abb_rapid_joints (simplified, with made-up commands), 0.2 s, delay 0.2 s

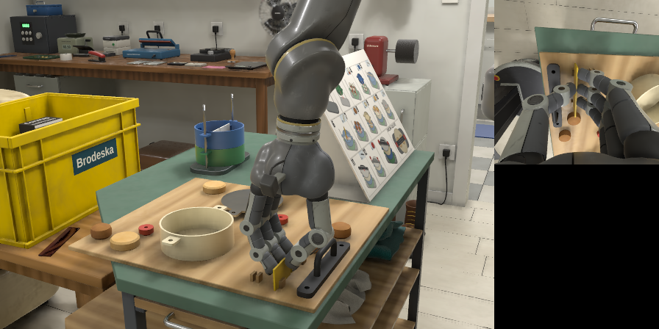R joints -54 42 -2 114 -14 24 53, 379 386 50, 9 1 -100, 100 3 9, 0, tips 0 -12 176, 30 9 178, 0 10 178, -30 10 178. Torso joints 759. Base. Camera 59 1044 415, 48 -83 -30, -87 -50 -2
MoveAbsJ [-54.4,41.6,-2.0,114.4,-13.8,23.8,52.6], v10, fine, tool0;
g_MoveTo 0.0;
Set_thumb [0.0,-12.2,175.8];
Set_index [30.3,9.1,178.1];
Set_middle [0.0,9.5,178.2];
Set_ring [-30.3,10.1,177.8];
Set_torso [759.3];
Set_base [0.0,0.0,0.0];

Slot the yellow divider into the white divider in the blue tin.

MoveAbsJ [-54.2,40.7,-1.9,114.6,-14.0,24.6,52.2], v40, fine, tool0;
Set_thumb [0.0,-2.4,171.9];
Set_index [30.3,3.8,176.3];
Set_middle [0.0,3.6,176.4];
Set_ring [-30.3,5.4,176.2];
